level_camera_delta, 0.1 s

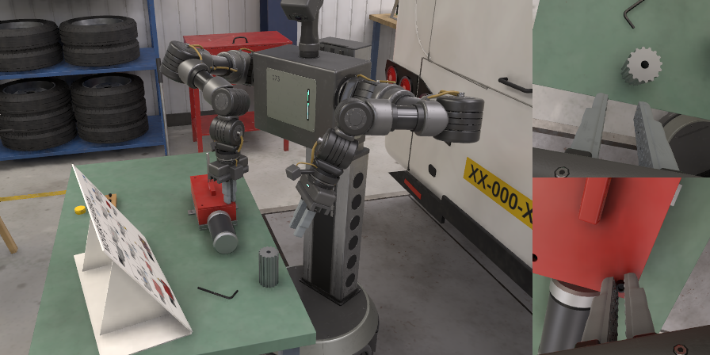R -111 705 1286, 0 100 0, 71 0 70, 8. L 67 628 999, -41 91 -10, -24 0 97, 27. Base. Camera 1633, 0 45 90, 100 1 0

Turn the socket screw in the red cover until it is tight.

R501501499500555500492 L500499500 B500500500
